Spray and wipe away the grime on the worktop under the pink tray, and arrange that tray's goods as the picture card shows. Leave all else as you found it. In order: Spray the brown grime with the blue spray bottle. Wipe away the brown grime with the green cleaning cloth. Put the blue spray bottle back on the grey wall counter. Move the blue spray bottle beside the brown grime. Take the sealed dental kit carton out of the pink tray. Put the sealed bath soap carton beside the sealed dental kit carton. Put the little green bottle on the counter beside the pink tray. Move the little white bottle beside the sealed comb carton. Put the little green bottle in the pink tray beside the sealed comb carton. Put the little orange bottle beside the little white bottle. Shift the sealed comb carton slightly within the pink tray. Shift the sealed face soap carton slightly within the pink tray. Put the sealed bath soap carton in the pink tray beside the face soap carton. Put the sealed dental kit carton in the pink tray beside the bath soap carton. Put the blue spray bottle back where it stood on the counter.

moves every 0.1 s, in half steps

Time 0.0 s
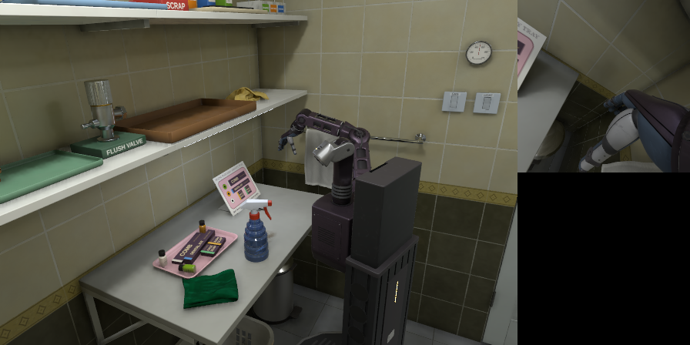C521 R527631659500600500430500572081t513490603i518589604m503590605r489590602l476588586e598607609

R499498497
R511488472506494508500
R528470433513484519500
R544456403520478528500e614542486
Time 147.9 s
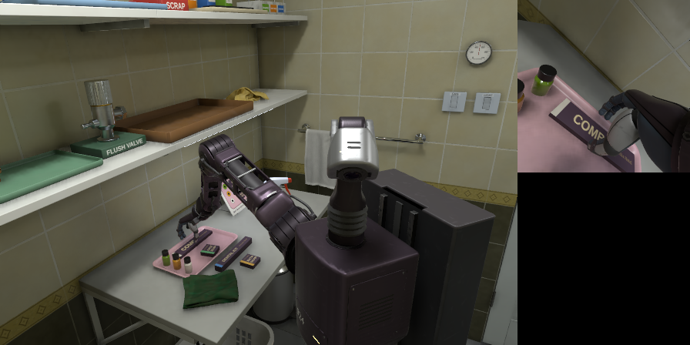C521 R429665522494600503414493550046t512510605i520568605m505569605r492534555l482534547e469570473

R526494485498550499500l501499503
R528494484498556499500
R528494484496556499500l500500501
R528494484496554499500
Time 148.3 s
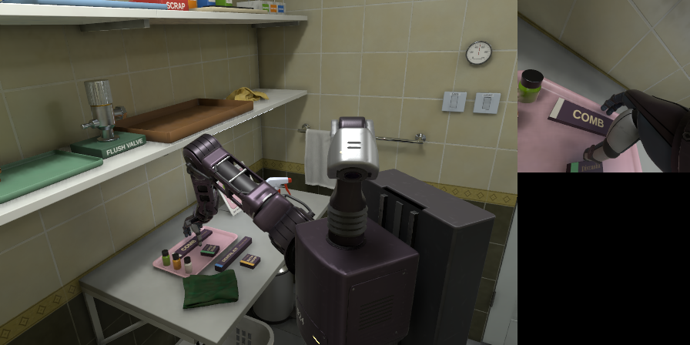C521 R434664519496600503438495578065t512500605i520578605m505578605r492534555l482533550e460568463

R528494486498554499500
R528494486499554497500
R528492484497554497500l500500501
R528492484496556499500
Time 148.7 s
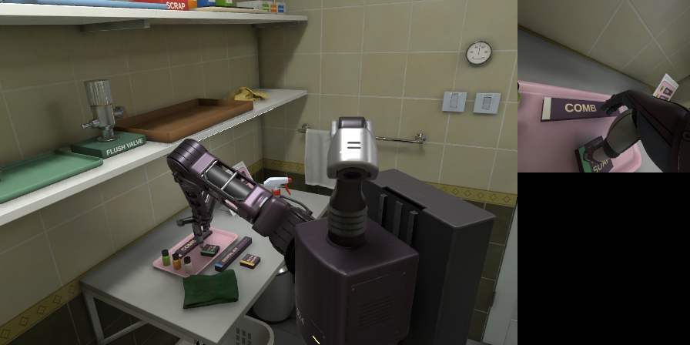C521 R440663517498600503472497596065t512500604i520578605m505578605r492534555l482533550e453568452

R528494486498556499500
R528494486498554499500
R528494486496554499500
R530492486496554499500
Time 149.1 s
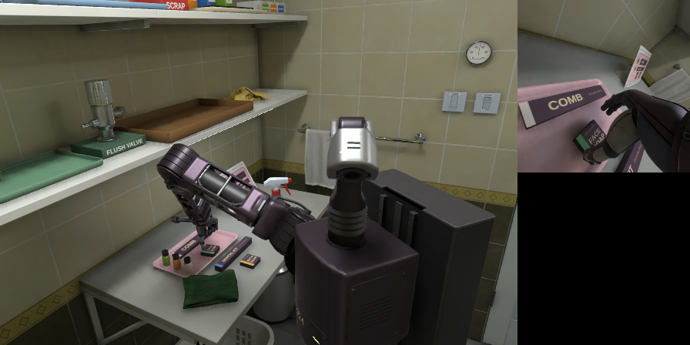C521 R446662514499600501511499599065t512500604i520578605m505578605r492534555l482533550e450569445

R523494488499544497500
hold
R503498497500506500500
hold
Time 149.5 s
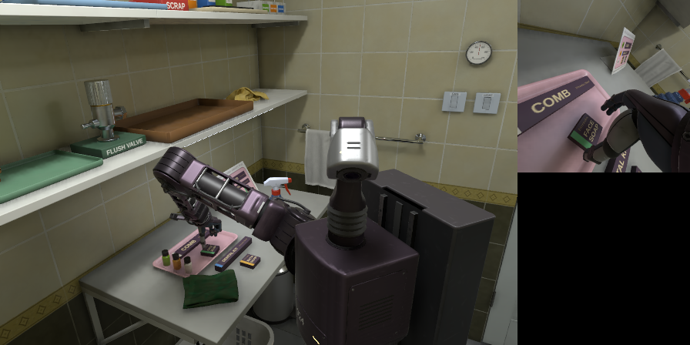C521 R448661513500600500530500595065t512500604i520578605m505578605r492534555l482533550e448569443

hold
hold
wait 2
R502500501
hold
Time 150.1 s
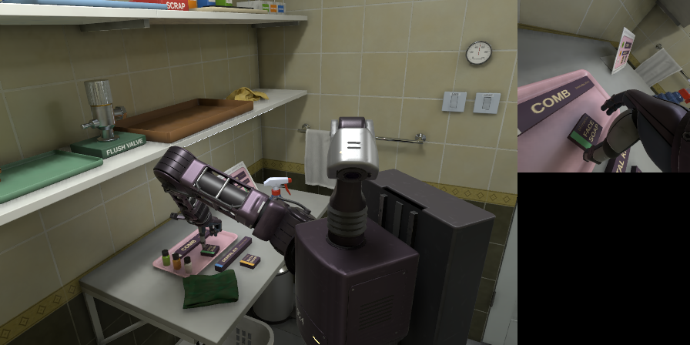C521 R448661513500600500530500595065t512500604i520578605m505578605r492534555l482533550e449569443

hold
hold
R503520499
R504540501
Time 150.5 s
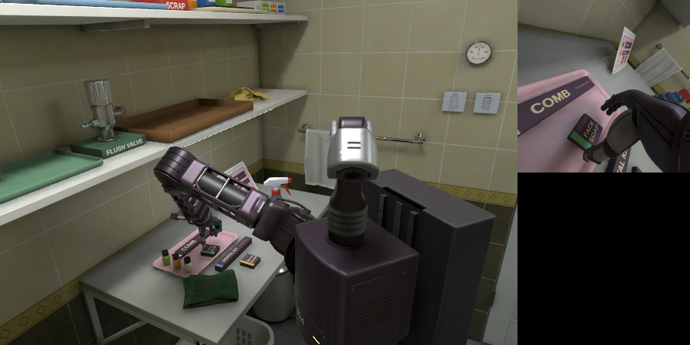C521 R448663513500600500530500595065t512500604i520578605m505578605r492534555l482533550e448570444

R502544501
R500534500
R501522496
R503514497
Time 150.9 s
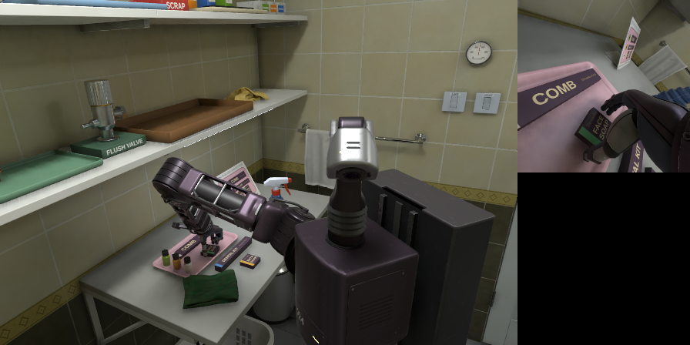C521 R449670513500600500530500595065t512500604i520578605m505578605r492534555l482533550e446577445

hold
hold
hold
Rt500506500i500494500m500494500
Rt500512500i500488500m500488500
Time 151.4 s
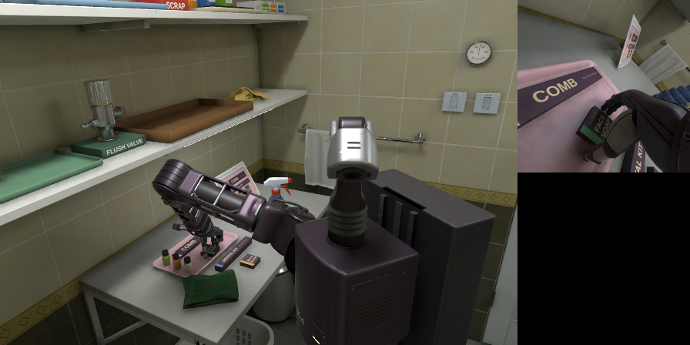C521 R449671513500600500530500595064t512501605i520577605m505577605r492534555l482533550e446578445

Rt500512500i500488500m500488500
Rt500502500i500499500m500499500
Rt501506500i500498500m500499500r500500499l501500498
Rt501509500m500498500r500500497
R501496498i499496500
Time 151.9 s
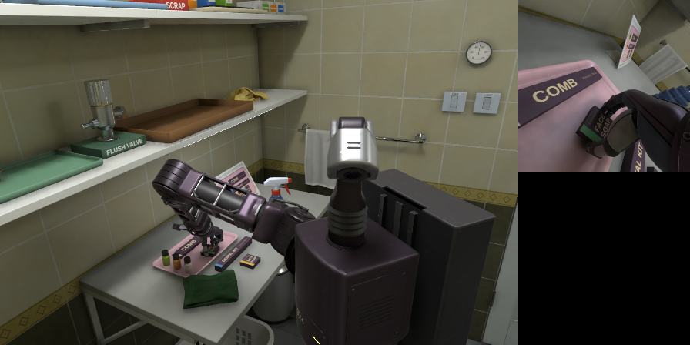C521 R449671513500600500530500595048t513509605i520570605m505570605r492534554l482533549e446578445

R501476498t500509499i499494499m500495499l501500498
R503458503500502500500r500500498
R517464520500512500500r500500498l500500498
R529484539500522500500i500495500r500500498l500500498
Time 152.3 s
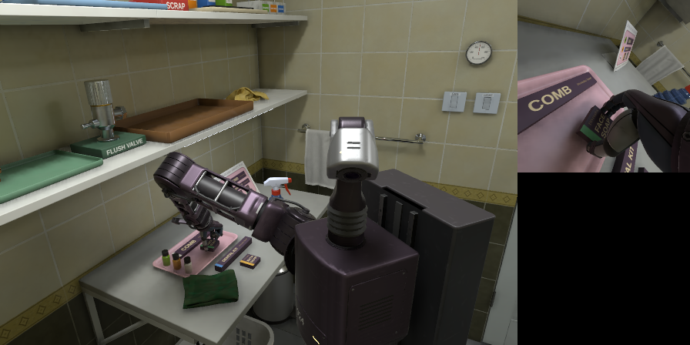C521 R449665515500600500533500594047t512509605i520568605m505569605r492534551l483533547e448573446

R535498553500526500500e512518542
R532502550500526500500r500500498l500500498
R523516533
R511532512500508500500
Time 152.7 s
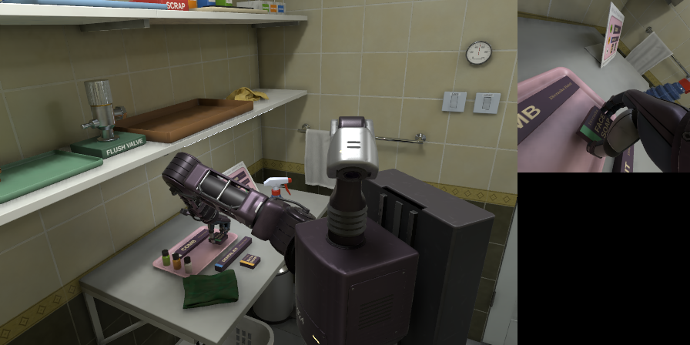C521 R456667524500600500548500588047t512509604i520569605m505569605r492533549l482533545e450577453

R503530499r500501499l500501499
R501518496
R499506497502498501500
Rr499501499l500501499
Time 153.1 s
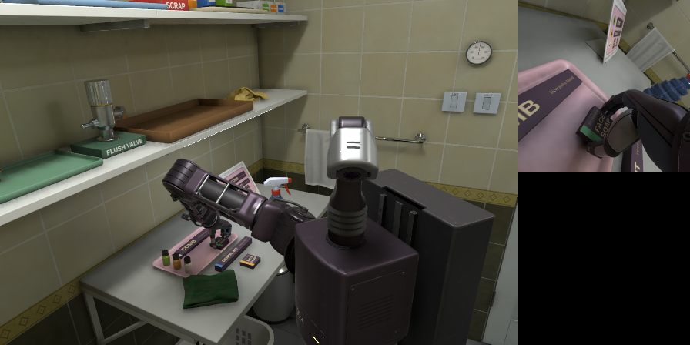C521 R456671524500600500549500587047t512509604i520569605m505569605r492534548l482534544e449581454

hold
hold
Rt500505500i500498500m500498500
Rt500499500i500499500m500499500r501500501l500499500
Rt500498500i500502500m500502500
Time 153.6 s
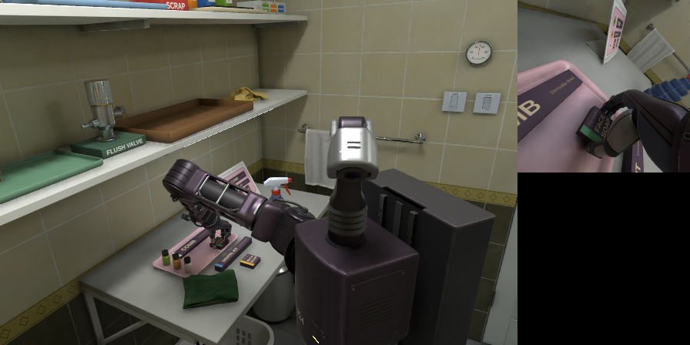C521 R456671524500600500548500588049t512508605i520569605m505569605r492535548l482535543e449581454

Rt500496500i500504500m500504500
Rt500495500i500507500m500506500r500500502l500500501
Rt500496500i500505500r499500503l501499503
Rt500498500r499499503
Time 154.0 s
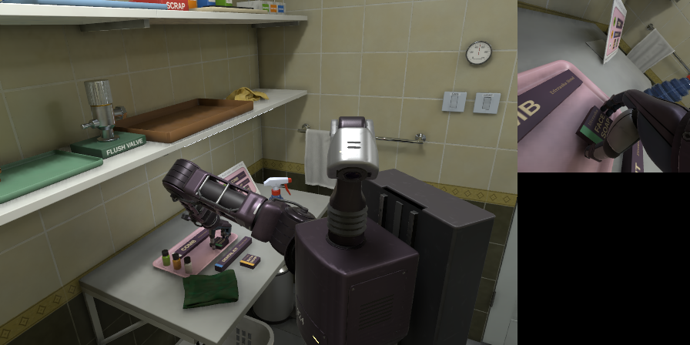C521 R456671524500600500548500588059t512504605i520575605m505574605r492535550l482534544e449581454

Rl501499505
R501486498r500500502
R503464499r500500502l500500503
R516456484
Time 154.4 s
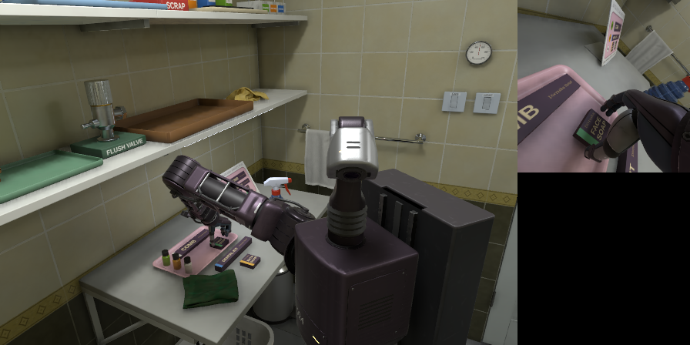C521 R456667524500600500548500588060t512503605i520575605m505575605r492534553l482533549e450578454

R541470459r500500502l500500501
R558484437
R565490430
R566492433r500500501
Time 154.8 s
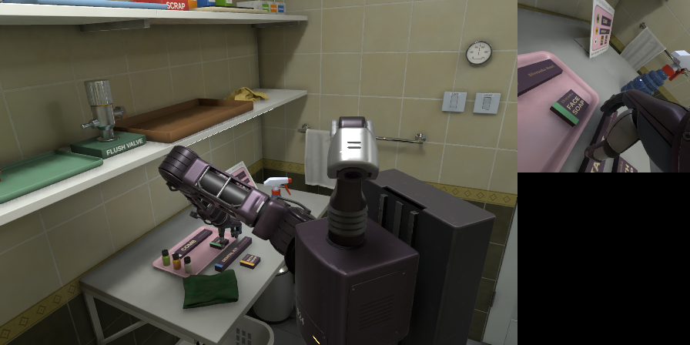C521 R465664514499600501548500588060t512503605i520575605m505575605r492534555l482533550e450570448

R566492433
R566492433
R565492430
R551492445
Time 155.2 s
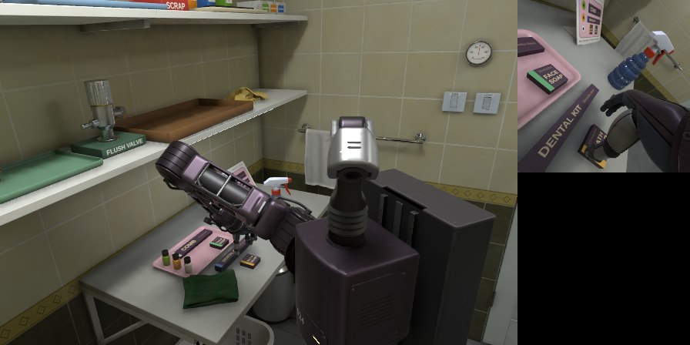C521 R480662499499600501548500588060t512503605i520575605m505575605r492534555l482533550e450566443

R526496471
hold
R502500501
hold
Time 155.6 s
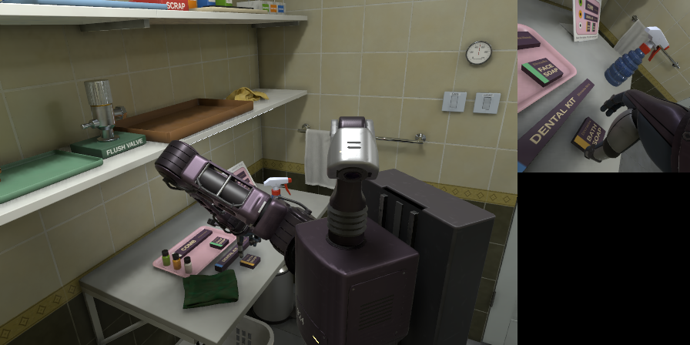C521 R482662497500600500548500588060t512503605i520575605m505575605r492534555l482533550e450565442

R501502498t500497500i500503500m500503500
R501520498
R501538498
R501544498
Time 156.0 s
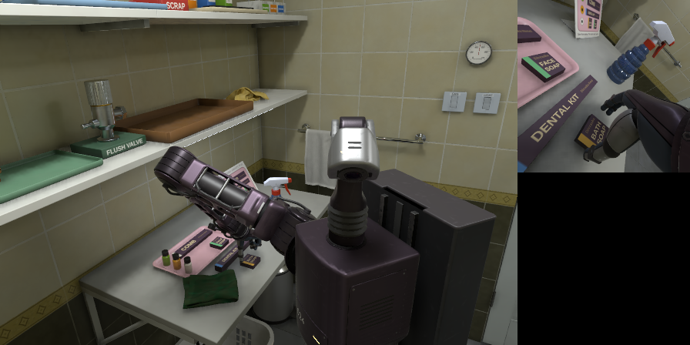C521 R482667497500600500548500588065t512500605i520578605m505578605r492534555l482533550e449569444

R501536498
R501524498500500500500
R501514498
hold
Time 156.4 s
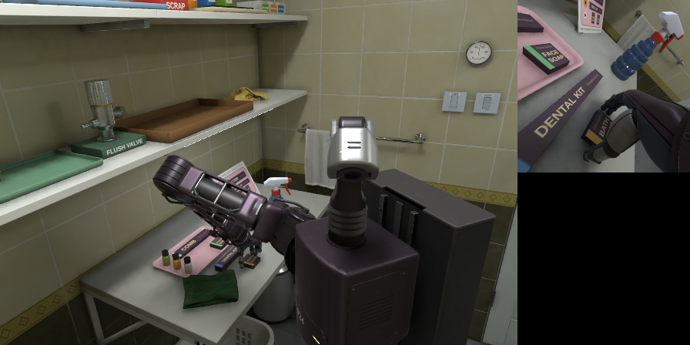C521 R482672497500600500548500588065t512500605i520578605m505578605r492534555l482533550e447575445

hold
hold
Rt501512500i500488500m500488500
hold
Rt500511500i500489500m500489500
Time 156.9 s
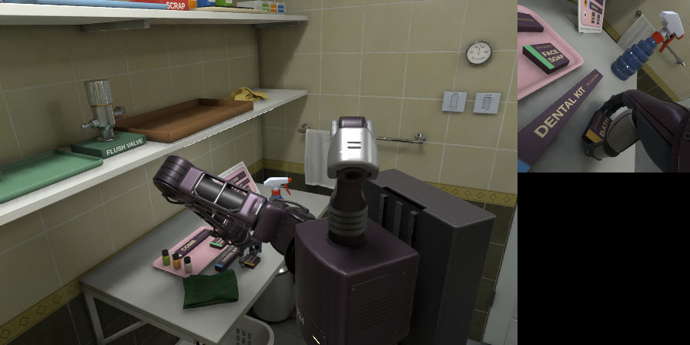C521 R482672497500600500548500588049t513508605i520570606m505570605r492534555l482533550e447575445

Rt500501500i500501500m500500499
Rt500506500i499500500m500499500r500500498l500500498
Rt501508499i499499499m500498499l501500498
R503486499t500509499i499496499m500495499r500500498
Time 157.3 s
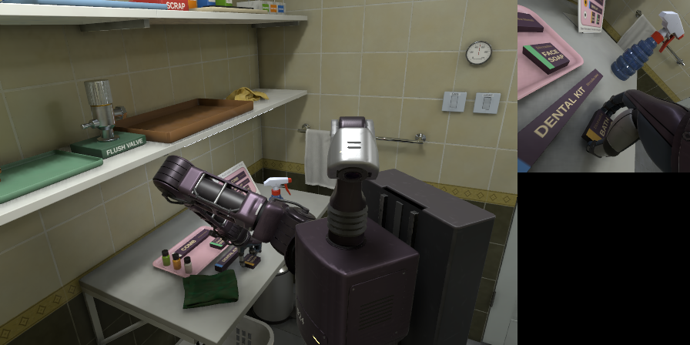C521 R482672497500600500548500588048t513510605i520570605m505570605r492534554l482533548e447575445

R503464497i500494500m500494499r500500498l501500498
R482454503t500509499m500493499r500500498
R445458514m500494499r500500498l500500498
R417472522r500500498l500500498
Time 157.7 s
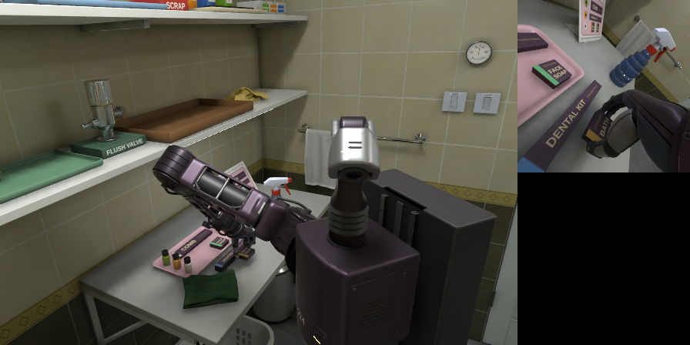C521 R476664499500600500548500588047t513509604i520568606m506568605r492534551l482533546e448568441

R405484526
R403494526r500500498l500500498
R403498526
R405504526r500500498l500501498e485534495
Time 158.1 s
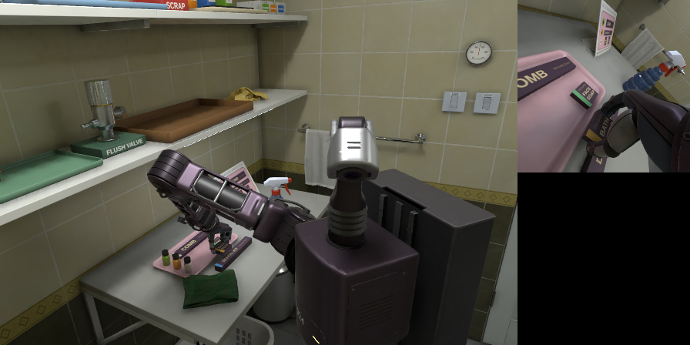C521 R458663504500600500548500588047t513509604i520568606m506568605r492534549l482533544e447569437

R407514527
R429528519
R463538509r500501499l500501499
R493536502
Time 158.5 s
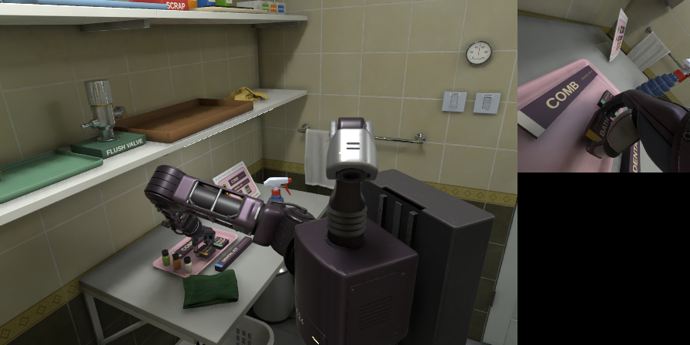C521 R443669508501600500548500588047t513509604i520568606m506568605r492534548l482534543e443578438

R503524499
R503510499
Rr499501499
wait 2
Rt500505500i500498500m500497500
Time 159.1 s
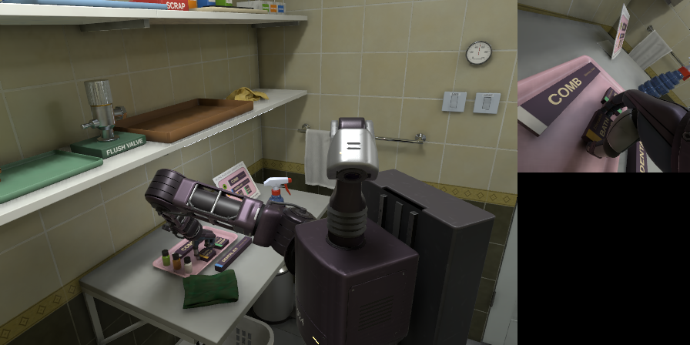C521 R444671508500600500548500588047t513509604i520568606m506568605r491535547l482535543e443581439

Rt500501500i500499500m500499500r501499500
Rt500498500i500502500m500502500
Rt500496500i500504500m500504500
Rt500495500i500507500m500506500r500500501l500500501
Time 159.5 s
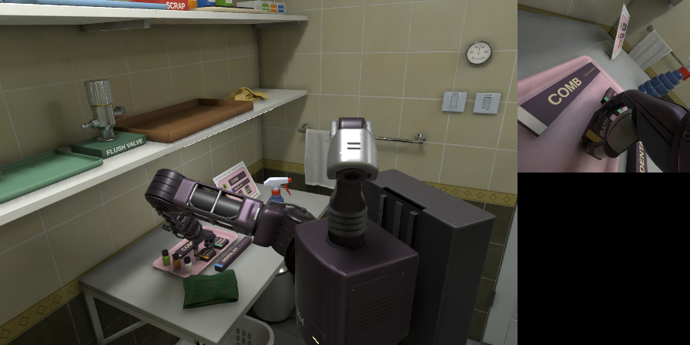C521 R444671508500600500548500588051t513507604i520570606m506570605r492535547l482535542e443581439

Ri500505500r500499505l500499503
Rt500498500l500498505
Rl500499503
R501486498r499501503
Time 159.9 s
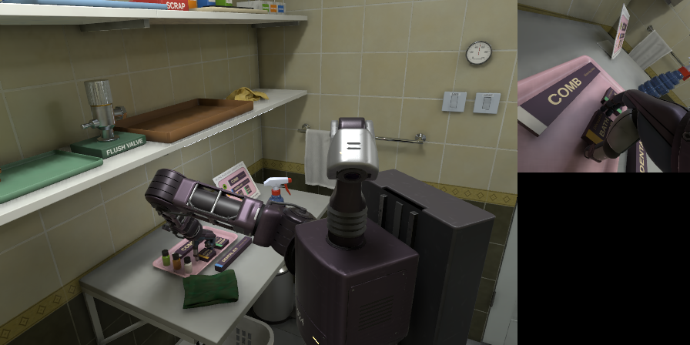C521 R444671508500600500548500588059t512503604i520575606m506575605r492534552l482533547e443581439

R503464499r499500504l501500503
R509458497500488500500r500500503
R524470497500464500500
R536484499500444500500l500500501
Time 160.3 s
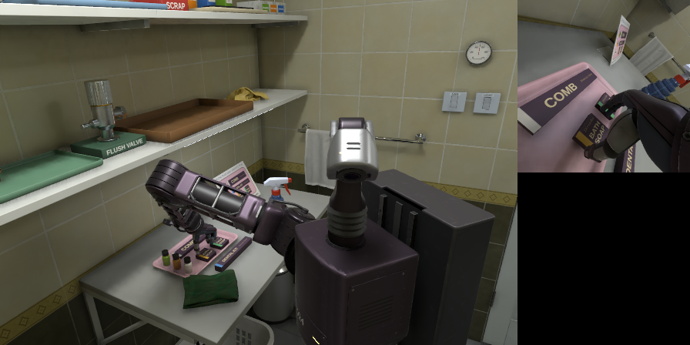C521 R445665508500600500543500590059t512503604i520575606m506575605r492534555l482533549e445574438

R540490500500436500500
R539492498500436500500
R539492498500438500500
R539490496500438500500
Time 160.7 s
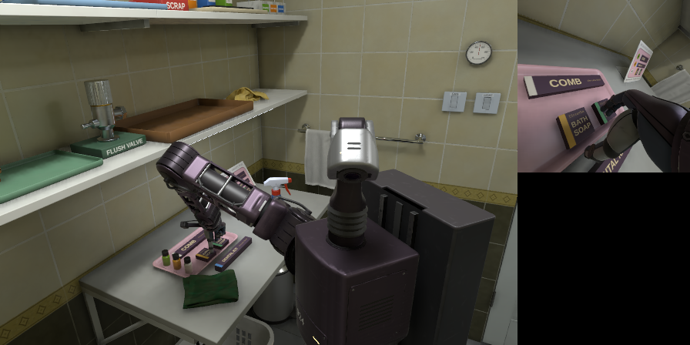C521 R452663508500600500500500600059t512503604i520575606m506575605r492534555l482533550e451566445

R539490498500438500500
R537492497500438500500e540484557
R537492497500436500500e542488558
R539492498500436500500e541494555
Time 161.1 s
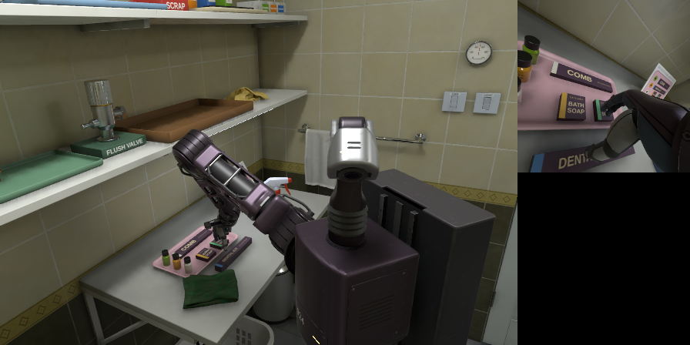C521 R460662508500600500457500590059t512503604i520575606m506575605r492534555l482533550e459562456

R539490498500438500500e538500550
R537490497499438502500
R537490497500438500500
R530494497500450500500
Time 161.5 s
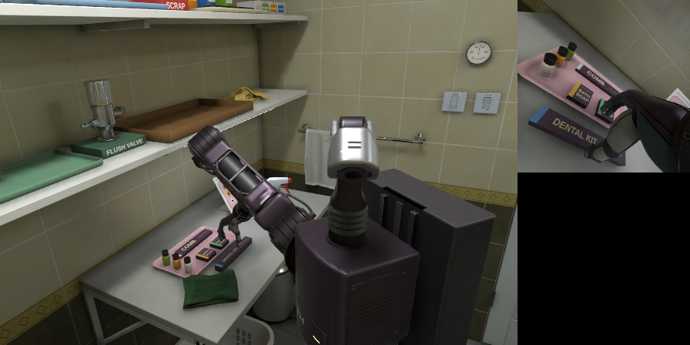C521 R468660508500600500422500563059t512503604i520575606m506575605r492534555l482533550e465563465

R516496497500474500500
hold
hold
hold
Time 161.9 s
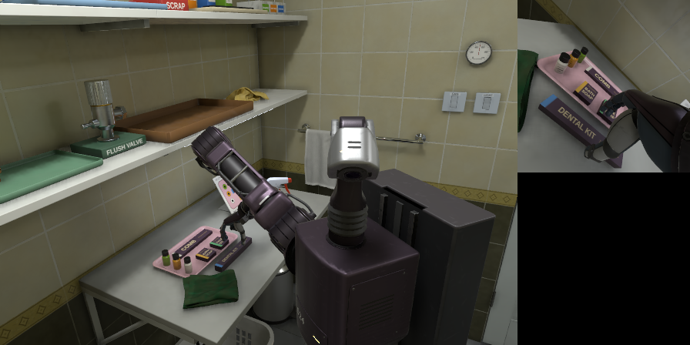C521 R470659507500600500412500548059t512503604i520575606m506575605r492534555l482533550e466564467

hold
hold
hold
R498500499
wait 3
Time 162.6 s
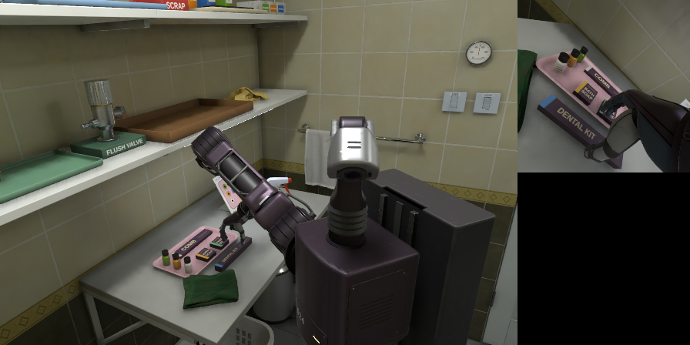C521 R470660508500600500413500549059t512503604i520575606m506575605r492534555l482533550e466564467

R501510498t500506500i500491500m500495500
R501520498
R499526497i500497500m500495500
R499526497t500505500i500498500m500495500
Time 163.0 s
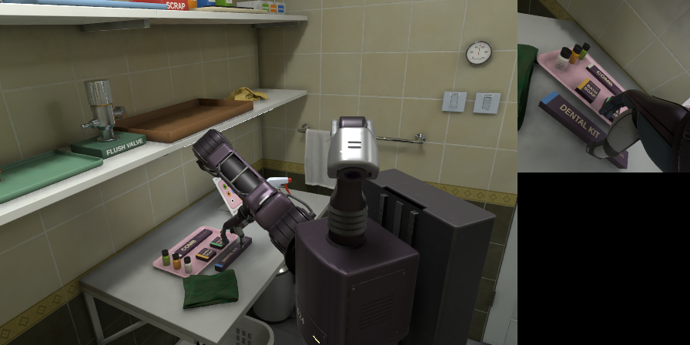C521 R470664508500600500413500549048t513509604i520568606m506570605r492534555l482533550e467566469

R499528497t500503500i500498500m500498500
R501528498t500507499i499494499m500497499r500500498l500500499
R501522498t500502500i500499500m500498500r499500500l500500501
R501514498i500501500m500499500r500500501
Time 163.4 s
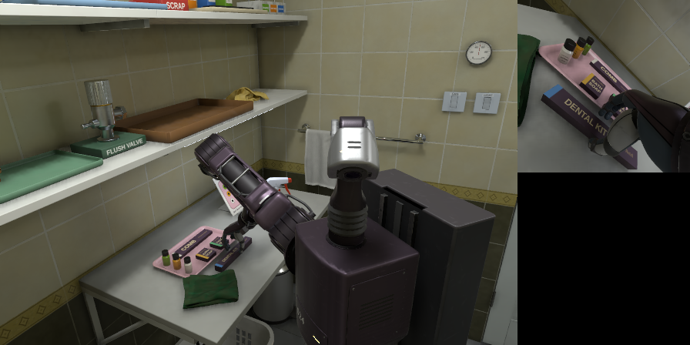C521 R470669508500600500413500549040t513513604i520565605m506566605r492534554l482533550e467570471

R501506498l500500501
Rt500499500
hold
hold
Rt500512500i500488500m500488500
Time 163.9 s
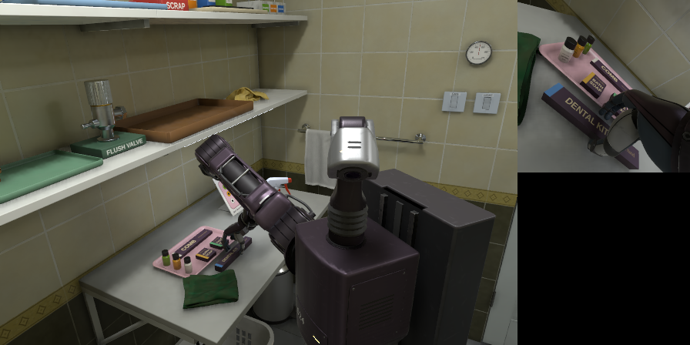C521 R470669508500600500413500549041t512512604i520566606m506566605r492534556l482533550e467571472

hold
Rt500509500i500491500m500492500
Rt500504499i500498499m500499499r500500499l500500499
Rt501508498i499497499m500498499r500500497l501500498
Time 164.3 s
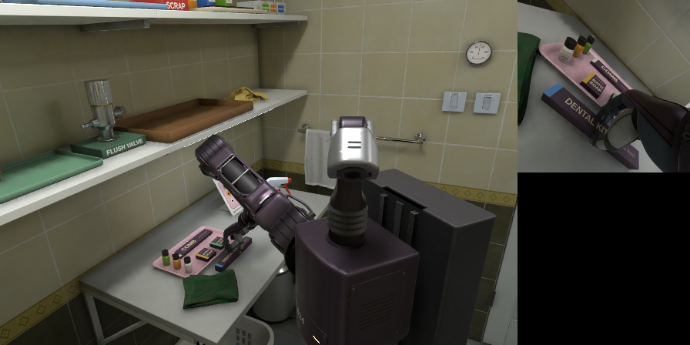C521 R470669508500600500413500549025t512520605i520558606m506558605r492534555l482533550e467571472

hold
R501488498t501509498i499495499m499495499l501500498
R501464498r500500498l501500498e501474485
R479458506r500500498
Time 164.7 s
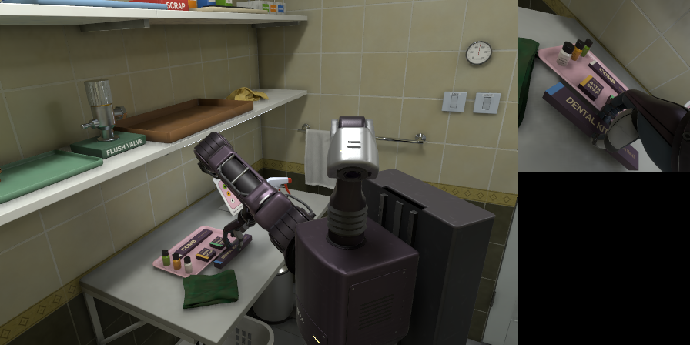C521 R470665508500600500413500549024t513521604i520558606m505558605r492534552l483533547e467569471

R443474521r500500498l500500498
R414492537
R402498544r500500498l500500498
R402496544
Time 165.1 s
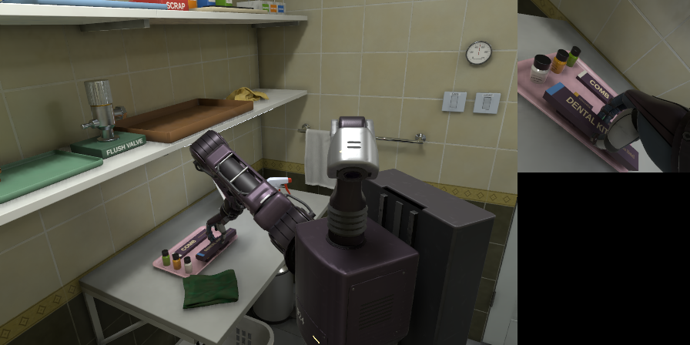C521 R453663516500600500413500548024t513521604i520558606m505557605r492534550l483533545e465567467

R402496542r499500498l500500498
R426506533e501522515
R463526517
R491532503t500508498r500501499l500501499
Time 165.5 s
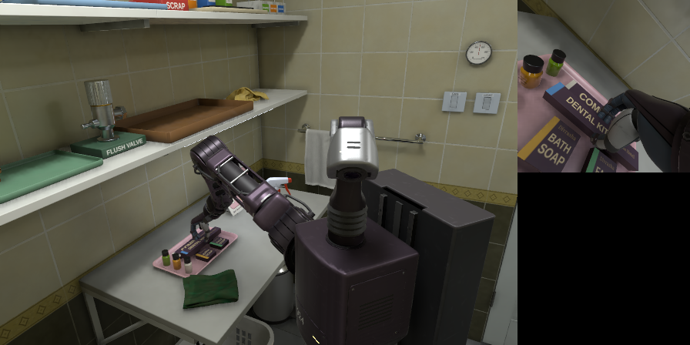C521 R440667521500600500413500549024t513521604i520558606m505557605r491533549l482533544e465571469

R501522498
R501510496
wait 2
Rr500501499l500501500
hold
